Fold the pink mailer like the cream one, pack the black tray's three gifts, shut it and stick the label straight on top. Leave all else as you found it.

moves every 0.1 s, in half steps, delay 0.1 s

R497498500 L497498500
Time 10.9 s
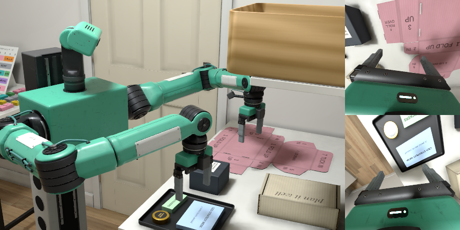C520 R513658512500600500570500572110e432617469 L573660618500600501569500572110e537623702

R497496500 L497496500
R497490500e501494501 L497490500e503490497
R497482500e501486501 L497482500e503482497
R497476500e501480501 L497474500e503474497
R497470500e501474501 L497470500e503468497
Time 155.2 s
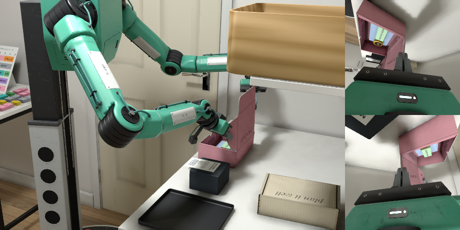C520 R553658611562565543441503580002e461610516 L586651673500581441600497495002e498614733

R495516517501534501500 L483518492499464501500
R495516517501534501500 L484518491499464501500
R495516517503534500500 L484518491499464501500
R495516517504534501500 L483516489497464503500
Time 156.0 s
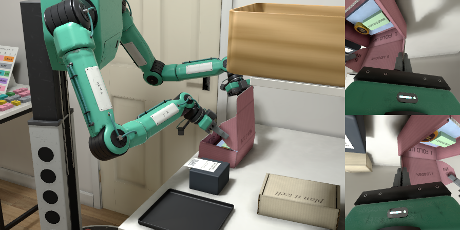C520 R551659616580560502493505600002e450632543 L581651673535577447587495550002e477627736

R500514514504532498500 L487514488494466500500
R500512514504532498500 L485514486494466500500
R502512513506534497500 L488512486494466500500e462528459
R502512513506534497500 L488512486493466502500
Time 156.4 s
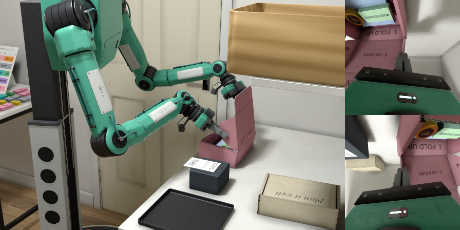C520 R551660619580556481521504598002e448638559 L578652671550574455569496572002e468633732

R502512513504532496500e509504563 L488512486493468499500
R499512513504530493500e509502558 L487514488491470497500
R498512511502530489500e506500555 L484514491488470495500
R496514510499526483500 L481516494487474488500
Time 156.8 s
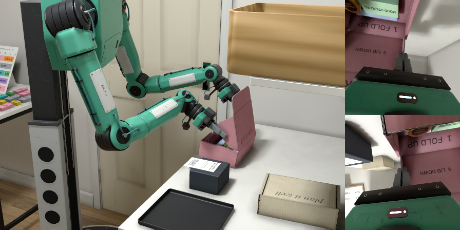C520 R551661622576551461546500589002e449639573 L576653670563570465548500588002e458639723

R493516510495520479500 L479518496485480484500
R490518507491510475500 L479520502485490478500
R489518503488500472500 L479522505486500474500
R487518502483496471500 L479522508486506471500
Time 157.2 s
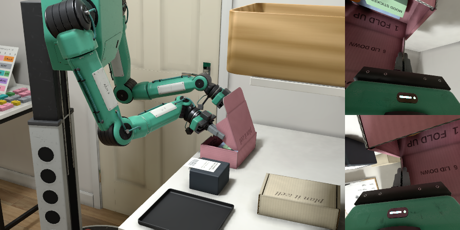C520 R549664625578532446558495581002e449639581 L572657671579552467535506594002e440643718

R487516502482494472500 L479522511488508469500
R490510502487494479500 L485514508494504478500
R496502502
hold
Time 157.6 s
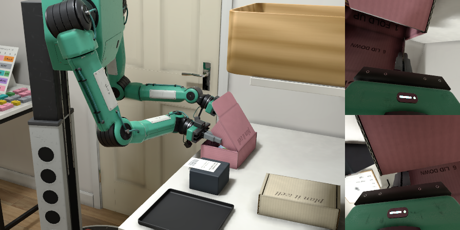C520 R548667625584513447554494584002e449639581 L569660672585535461539506592002e435642726

L497498497
L497498497500500500528
L494498500
L493496504
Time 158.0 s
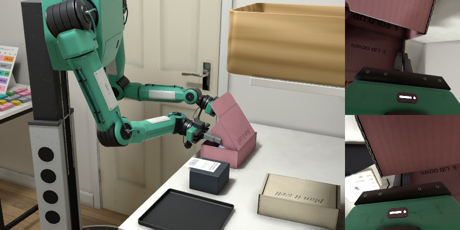C520 R548667625584513447554494584002e449639581 L569661672585534461539507592025e434642726

L474486514
L447476524501502499520
L440470523506504500500
L450466516513508501500
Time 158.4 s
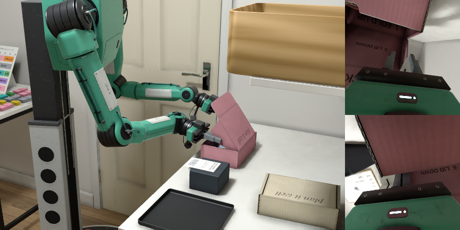C520 R548667625584513447554494584002e449639581 L563658676585534461540506592050e428641730

L465468508521512501500
L477472504527516500500
L484474499530518500500
L486472498531520502500
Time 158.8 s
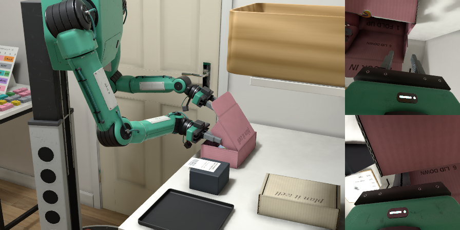C520 R548667625584513447554494584002e449639581 L555652678582541459547493588050e425637739

L486472498531520502500
L486472498531520502500
L488470495531520502500
L490470493531518502500
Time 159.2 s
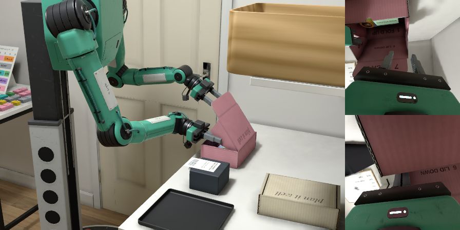C520 R548667625584513447554494584002e449639581 L552645678574553459561472574050e436631753

L490472490531518502500
L491474489530520500500
L492474488528522499500e552482518
L492474485528524496500
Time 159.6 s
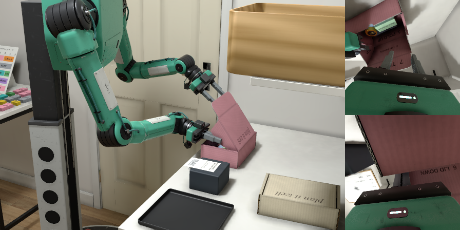C520 R548667625584513447554494584002e449639581 L550640677568562462570459558050e444627757

L495474482527524495500
L498474479525526496500
L498476476525526496500
L498478476524526495500
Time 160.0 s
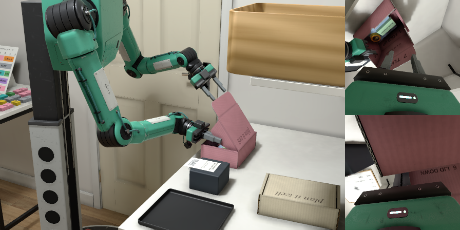C520 R548667625584513447554494584002e449640581 L549634672562569463578446531050e459622760

L498478473524526495500
L499476472525526493500
L500476470525526493500
L500478470525526496500
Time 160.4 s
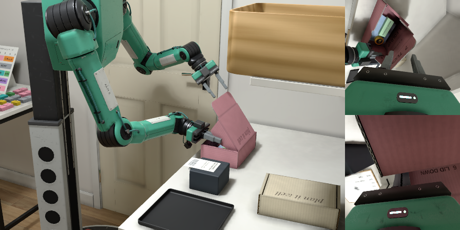C520 R548667625584513447554494584002e449640581 L550630668559573464579440508050e467619760

L502478472525526496500
L502476472524526495500
L502480474524524495500
L502486474525524496500
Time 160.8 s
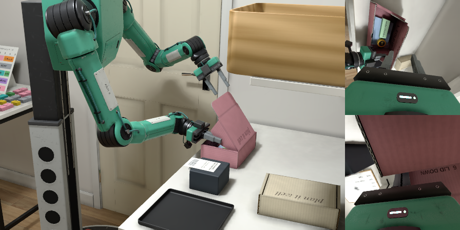C520 R548667625584513447554494584002e449640581 L551625661554578468575438477050e482614755

L512498473520520496500
L523512472510510498500
L520524478
L512532487501502499497
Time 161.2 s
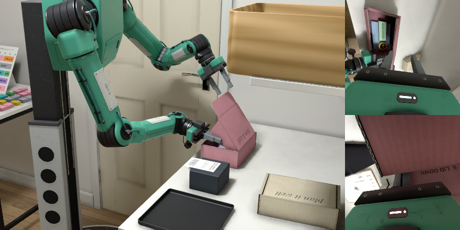C520 R548667625584513447554494584002e449640581 L555626655552580471571440461050e488613750

L498546496
L487564502
L489576500496498499500
L498582493496498499494
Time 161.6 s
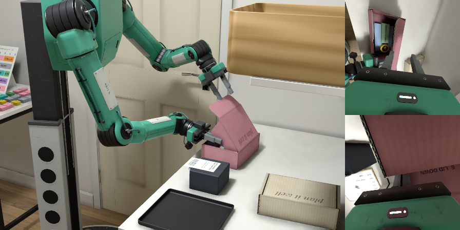C520 R548667624583512446555495583003e449639581 L553633657552581472570441459047e485614752

L512576481
L526566475496498499481
L533550476
L530544476
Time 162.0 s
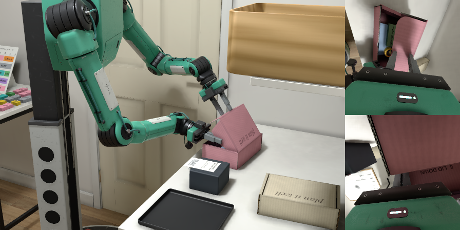C520 R548667624583512445556496583004e449639581 L556648654552580472570441461024e482618750

L525542479
L517526488
hold
L498500496500500500500
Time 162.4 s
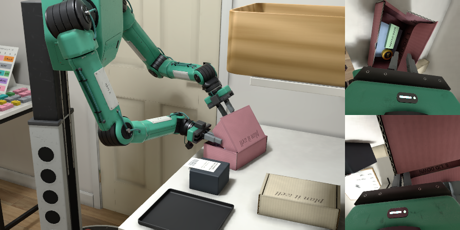C520 R548667624582512445556496583006e449639582 L561654652552580471570440461023e483620746

L497498497500500500503
L494492503497512497500
L492480514494526495504
L488470522496528493500
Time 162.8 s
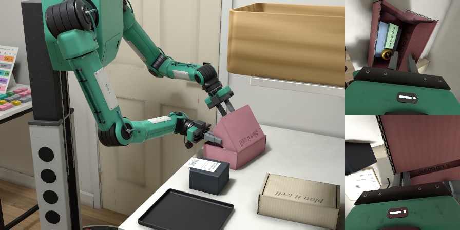C520 R548667625583513445556495583004e449639581 L560654652551579467567439457028e482617750

L488462522496522493536
L492464509496514496500
L505472494
L514478485e511502485
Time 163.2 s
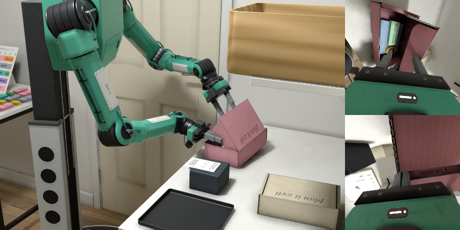C520 R548666625583513446555494583004e449639581 L558649656548577458558436450063e482612757

L516478485
L514482488
hold
hold
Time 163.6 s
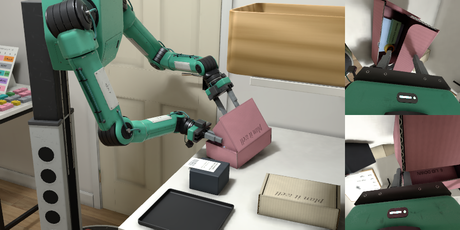C520 R549666625583513445556493583007e449639582 L560646654548577458558436449062e484612755

L504494498
hold
hold
hold
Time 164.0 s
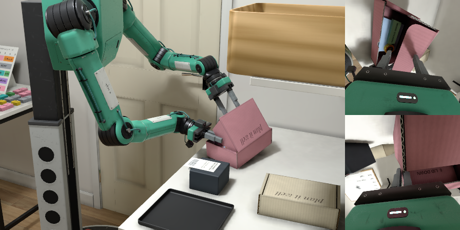C520 R549666625583513445556494583007e450639582 L560646654548577458558436449063e484612755

hold
R489506500496490502500 L496500502499494499500
R486506498493486504500 L487506505499488499500
R487506496493484504500 L485508505500488497500
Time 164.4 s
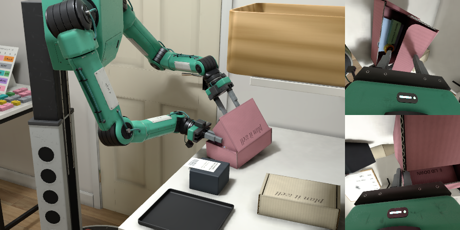C520 R548666625584512447554496584007e449639580 L560646655549577459559436451063e482613755

R489504498493482504500 L483508503500488497500
R489504498493482504500 L483512503500488500500
R490504499494484503500 L483510503500490500500
R492504500497488503500 L482502505500494500500
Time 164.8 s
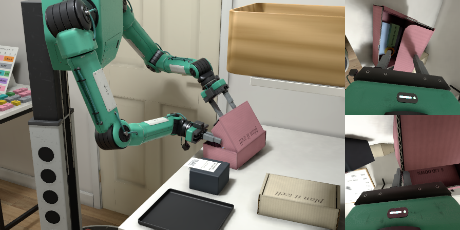C520 R547666624587512453547501588006e448640575 L556648656553576463562435456063e479616755

L479492505500496500500
L480478504
L483470506
L482466508
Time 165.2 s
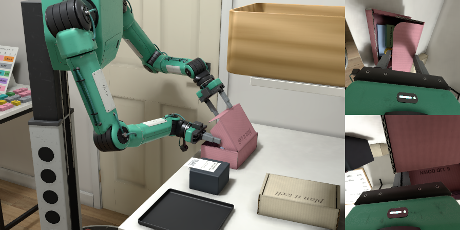C520 R547667624589513456544503590003e447640573 L553647658554576465564435458064e476616757

L482468508
L489478503
hold
hold
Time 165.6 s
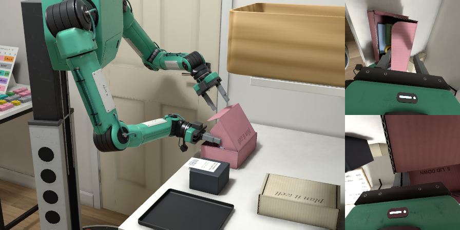C520 R547667624589512457543503590002e447640572 L550641659554576465564435458064e476614759

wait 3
L497500497
L498500496
hold
hold
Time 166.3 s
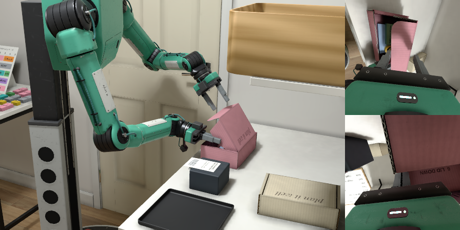C520 R547667624589512457543503590002e447640572 L550641659554576465564435458064e476614759

hold
L511504485506490508497
L522510474509484514500
L523514472506488511500
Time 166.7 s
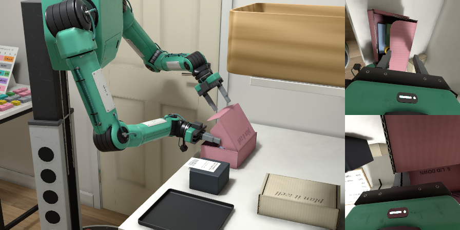C520 R546667624589512457543503590002e447640572 L552642657553579469568439460061e478615756

L518520484
R497502500 L514522491
L512522492500500500492
L511522491
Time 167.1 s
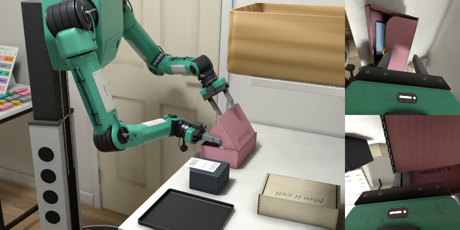C520 R547667624589512457543503590002e447640572 L556647654551582472572442461054e482618749

L512522490501500499492
L515520490
L517516488500500500489
L518512487
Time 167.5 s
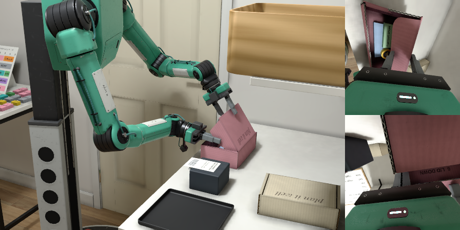C520 R547667624589512457543503590002e447640572 L559652652551582473572442461037e483619746

L517510488
L510506493
hold
hold
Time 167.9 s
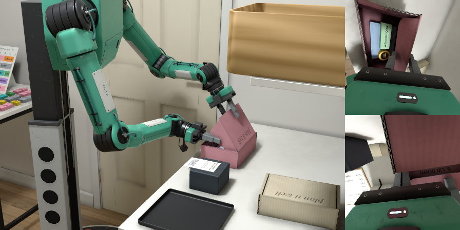C520 R547667624589512457543503590002e447640572 L562654651550582473572443461035e485619744

L499498499499500499489
hold
hold
hold
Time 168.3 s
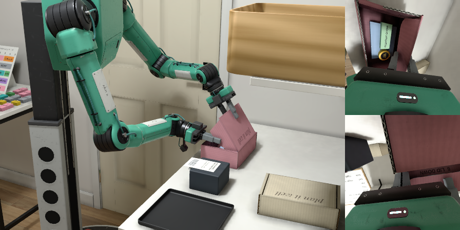C520 R547667624589513457543503590002e447640572 L562654651551582472572442461024e484619744

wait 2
R494500503500498500524
R488498508e503500497
R461494518e489504500
R437490529e472508507
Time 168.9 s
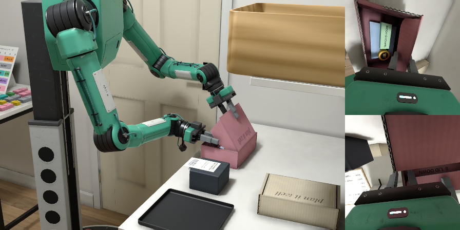C520 R543666626590513457542503590026e446640572 L562654651551582472572442461025e484619744

R426488532e465510511
R432486529500500500504e466508510 L494500500500500497500
R445488512496498504500e474506498 L486516506498500493500
R460488493488496510500 L475532512494502489500
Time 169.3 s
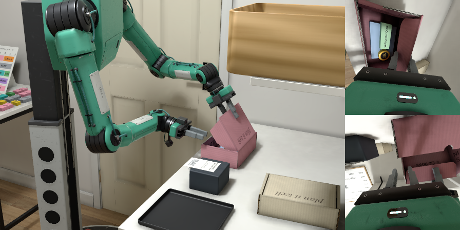C520 R530664632590513458542504591030e440642573 L562654651552581472571441461025e484619744

R475486474479494513500 L469542515491502483500
R483486462475494518500 L471546514489500479500
R489486457472492521500 L476548511486500476500
R490486455472492521500 L482546508486500476500
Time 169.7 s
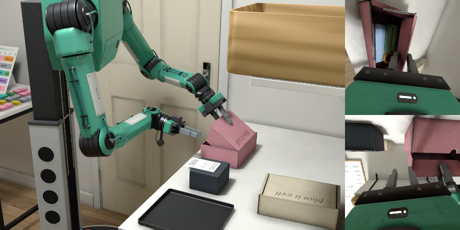C520 R525661626590518460536523590030e436642566 L556662654562571466562429466025e473623750

R490486455472492521500 L487530505492500485500
R487486455472492521500e501490449
R487486455474492519500e503488450 L496504499
R487488458474492519500e501488455
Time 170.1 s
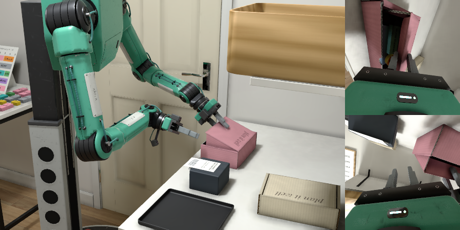C520 R523659616589523461525547585030e435640555 L555667655568562462555422470025e464626751

R486490462472492521500
R483494465472492521504
R482496469474492519500
R482498472474490519500
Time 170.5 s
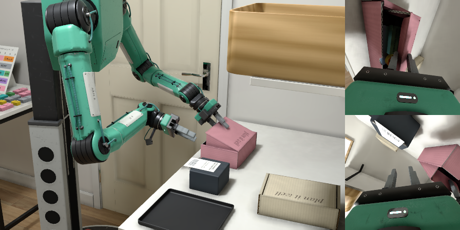C520 R519657608587530461508569572034e435637544 L555667655568562462555422470025e463626751

R481500474474488522500
R479504478474488522500
R477506481475490521500e505488474
R477508484475490521500
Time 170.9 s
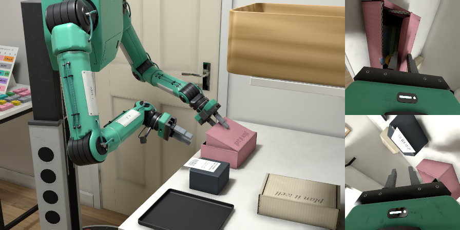C520 R516658603585536462492581559034e434635539 L555667655568562462555422470025e463626751

R477510487475488521500
R477512487475488521500
R476512488475488521500
R474512490475488521500
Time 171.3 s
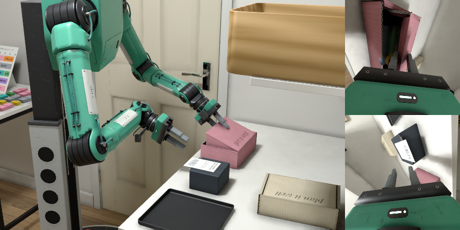C520 R511660600583542462474587541034e435633534 L555667655568562462555422470025e463626751

R476512488474490522500
R477510489477490519500
R484506493486492512500
R493502496494498503500
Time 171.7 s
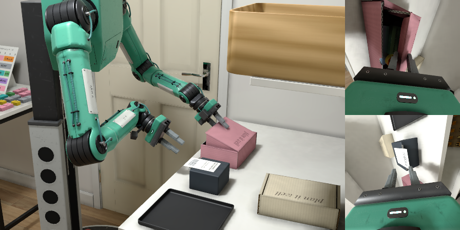C520 R506663598579547461458588522034e435632532 L555667655568562462555422470025e463626751

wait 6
R499498499
hold
hold
L496500502509500514503
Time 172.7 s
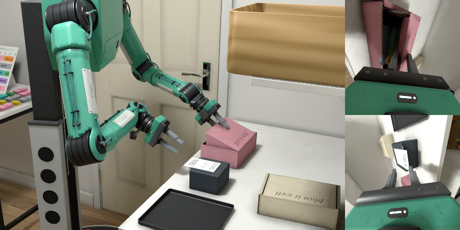C520 R506663598579547460458588521034e435631531 L555667655568562462555422470025e463626751

L492502503517500529505
L492502503518500533500
L490502505518500533507
L489502506520500535500
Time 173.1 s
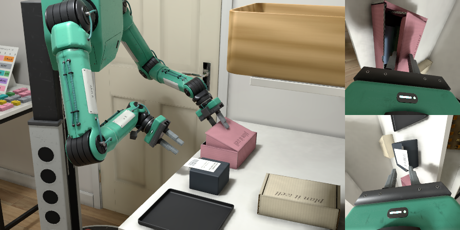C520 R506663598579547460458588521034e435631531 L553668655555578470569437463039e471623751

L489500506520500535508
L488502508520500532500
L483504509518500531516
L478512512517500529500
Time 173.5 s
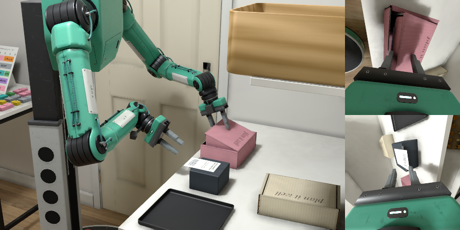C520 R506663598579547460458588521034e435631531 L551668657533592482581462455059e482620746

L476520514514500524504
L478528512509500517500
L483530509505500510500
L489528506503500506500
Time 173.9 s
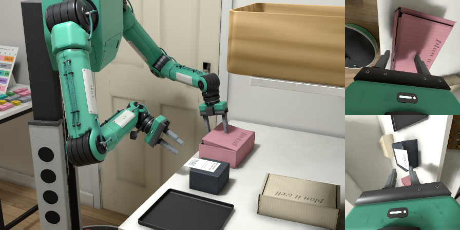C520 R506663598579547460458588521034e435631531 L547673659519598489585478453070e485619743

L493522502503500503500e494510489
L496514502
hold
hold
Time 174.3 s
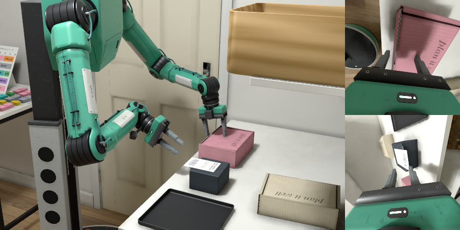C520 R506663598579547460458588521034e435631531 L546676659518598490586480453070e484621742

R503512497494500489500e507500501 L492476503500498503500
R505524494488498478500 L487446505500498503460
R503526494486498474500 L496434504501498501460
R501524493488500472500 L506438503500498500468
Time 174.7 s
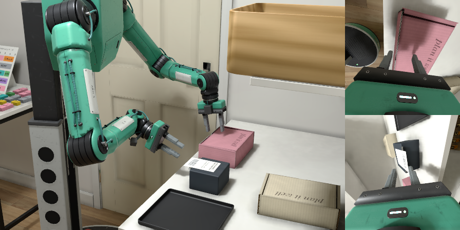C520 R507667597584536459468593516034e435632532 L545669660517598490586481454045e485620744

R505524491488500472500 L528450502
R510522490488498475500 L552460500501500499500
R519516488492498485500 L572460496
R526510486497500494500 L581458496499500499500
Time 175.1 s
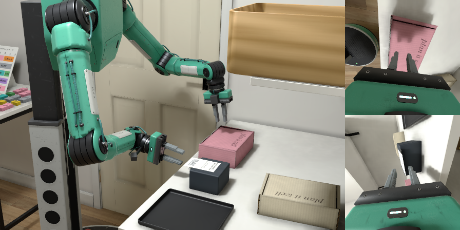C520 R510672594589514457487599506034e436633535 L555658660518598491587480454024e493615741

R528504485 L578460499
R528500485 L566464499
R517498491 L538478497500500497500
L511492500
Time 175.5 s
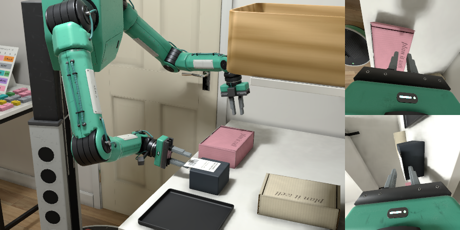C520 R515673592589514457488599506034e437632534 L569651660518598490586480454024e500610737

hold
hold
hold
R499500499
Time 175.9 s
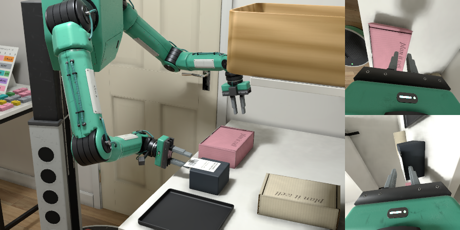C520 R515673592589514457487599506034e438632534 L569651660519598490586479454024e500610737

Re508496500
R499500499
hold
hold
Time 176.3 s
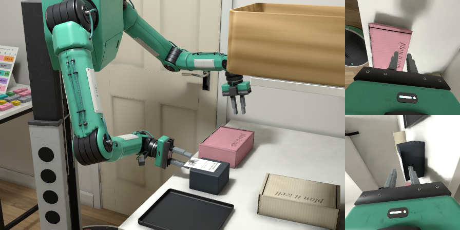C520 R515673592589514457487599506034e438632534 L570651660519598490586479454024e500610737

hold
R497498500500500500494
hold
R499500499500500500494
hold
